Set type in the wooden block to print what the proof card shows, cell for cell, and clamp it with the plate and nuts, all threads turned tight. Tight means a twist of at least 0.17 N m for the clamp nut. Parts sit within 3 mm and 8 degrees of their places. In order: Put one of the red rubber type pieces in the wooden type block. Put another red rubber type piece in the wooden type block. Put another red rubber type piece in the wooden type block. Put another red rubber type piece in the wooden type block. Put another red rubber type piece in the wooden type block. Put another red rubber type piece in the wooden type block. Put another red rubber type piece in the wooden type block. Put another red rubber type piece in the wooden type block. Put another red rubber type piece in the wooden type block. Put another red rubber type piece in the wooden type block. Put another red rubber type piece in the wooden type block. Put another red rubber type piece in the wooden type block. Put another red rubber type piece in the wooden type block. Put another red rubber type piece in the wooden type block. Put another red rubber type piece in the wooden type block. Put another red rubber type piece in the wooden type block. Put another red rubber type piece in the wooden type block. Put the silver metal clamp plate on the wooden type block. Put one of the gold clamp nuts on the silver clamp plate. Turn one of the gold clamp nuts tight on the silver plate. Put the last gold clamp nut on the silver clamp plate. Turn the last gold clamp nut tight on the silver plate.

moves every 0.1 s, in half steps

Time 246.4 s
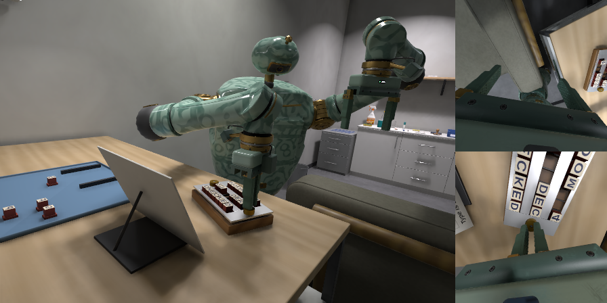C514 R517565378500600500544500590012e456526412 L591524411500600501402500481110e642484460

R498498502500386500500
R498500502500386500500
R500500500500386500500
R500498500500384500500
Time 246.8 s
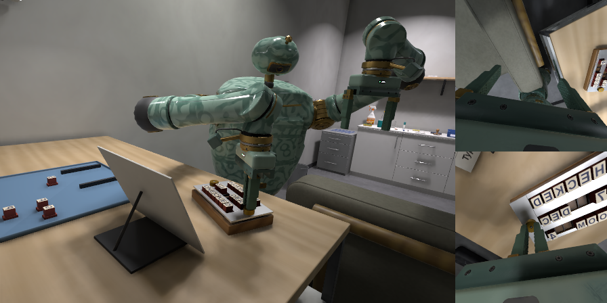C514 R517565378500600500463500593012e455521412 L591524411500600501402500481110e642484460

R500498500500386500500
R500498502500386500500
R500498502500386500500
R500498502500386500500e498488502
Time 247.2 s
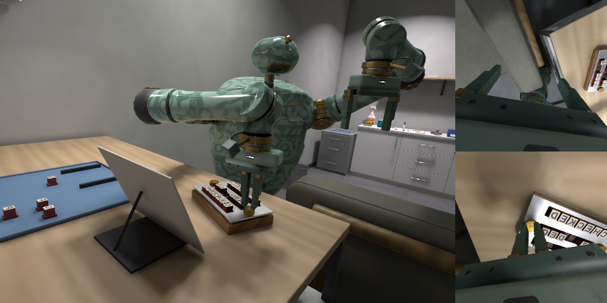C514 R517565378500600500406500534012e455516412 L591524411500600501402500481110e642484460

R500498500500386500500
R500500500500386500500
R500498502500386500500
R500498502500384500500
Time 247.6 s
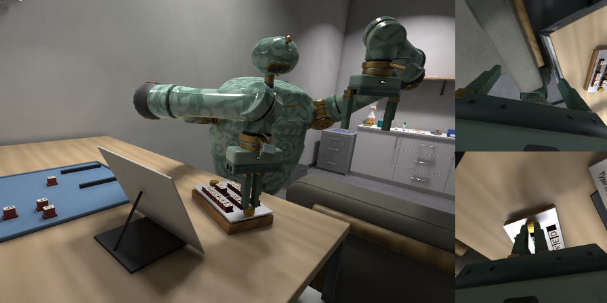C514 R517565378500600500411500454012e454513413 L591524411500600501402500481110e642484460

R498498500500386500500
R500500500500386500500
R500498502500386500500
R500498502500386502500
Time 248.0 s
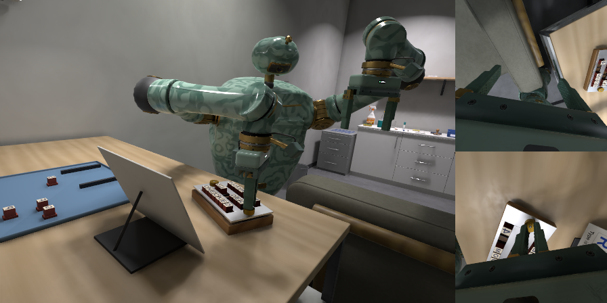C514 R517565378500600500475500403012e454510413 L591524411500600501402500481110e642484460

R500498502500386502500
R500500500502386500500
R500498500502384500500
R500498502502384500500
